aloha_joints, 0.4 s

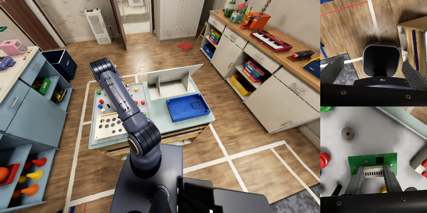R joints 38 51 -17 57 0 58 -12, 451 -622 59, 0 -1 -100, -58 -82 0, 35. L joints -23 16 2 87 -19 86 28, 425 131 376, 0 0 -100, 0 -100 0, 110. Torso joints 474. Base. Head -83 57. Camera -19 -72 755, 6 -55 -83, -99 -12 0
[-0.404, 0.287, 0.033, 1.512, -0.326, 1.501, 0.485, 1.00, 0.662, 0.891, -0.296, 0.998, -0.008, 1.005, -0.203, 0.32, 0.474, 0.000, 0.000, 0.000, -1.451, 0.986]

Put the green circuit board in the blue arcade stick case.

[-0.404, 0.287, 0.033, 1.511, -0.326, 1.500, 0.485, 1.00, 0.678, 0.646, -0.333, 1.435, -0.014, 0.799, -0.206, 0.00, 0.474, 0.000, 0.000, 0.000, -1.449, 0.986]
